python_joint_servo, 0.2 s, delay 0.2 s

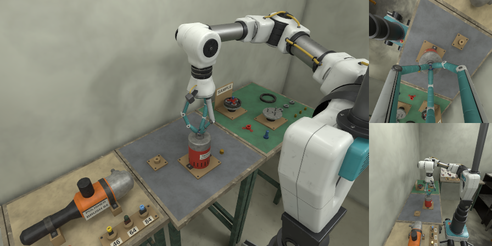R joints 105 23 -86 109 -80 94 -92, 404 29 163, 1 0 -100, 100 -4 1, 9, tips 0 -10 197, 11 4 198, -9 6 198. Torso joints 274. Camera -57 424 662, 64 -46 -61, -60 -80 -2
arm.servo_j([1.836, 0.408, -1.504, 1.899, -1.394, 1.644, -1.600])
arm.gripper.move(0.009)
arm.move_thumb(0.000, -0.010, 0.197)
arm.move_index(0.011, 0.004, 0.198)
arm.move_middle(-0.009, 0.006, 0.198)
torso.move(0.274)

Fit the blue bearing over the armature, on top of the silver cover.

arm.servo_j([1.818, 0.408, -1.521, 1.899, -1.410, 1.632, -1.578])
arm.gripper.move(0.024)
arm.move_thumb(0.000, 0.014, 0.187)
arm.move_index(-0.023, -0.014, 0.180)
arm.move_middle(0.023, -0.013, 0.180)
torso.move(0.273)
